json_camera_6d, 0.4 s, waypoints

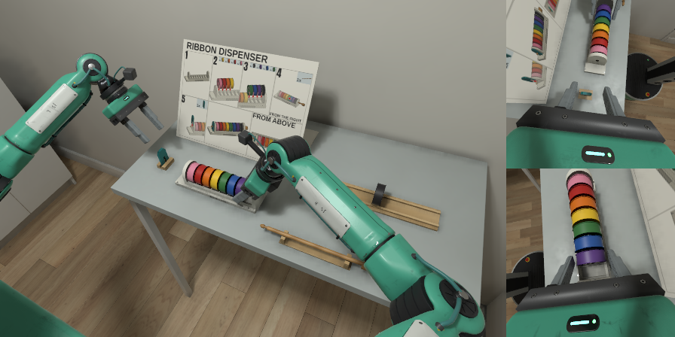R -22 51 849, -46 38 80, 45 -68 58, 65. L -277 -100 898, 60 71 36, -45 68 -58, 50. Base. Camera 695, -9 -68 -73
{"right": {"position": [-0.022, 0.051, 0.849], "rotation": [-0.769, -0.623, -0.141, 0.447, -0.683, 0.578], "gripper": 0.065}, "left": {"position": [-0.277, -0.100, 0.898], "rotation": [0.660, -0.180, -0.729, -0.455, 0.677, -0.579], "gripper": 0.050}, "base": [0.000, 0.000, 0.000]}

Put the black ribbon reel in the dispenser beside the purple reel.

{"right": {"position": [-0.002, 0.019, 0.812], "rotation": [-0.784, -0.610, -0.115, 0.447, -0.684, 0.576], "gripper": 0.065}, "left": {"position": [-0.278, -0.100, 0.898], "rotation": [0.661, -0.180, -0.729, -0.454, 0.677, -0.579], "gripper": 0.050}, "base": [0.000, 0.000, 0.000]}
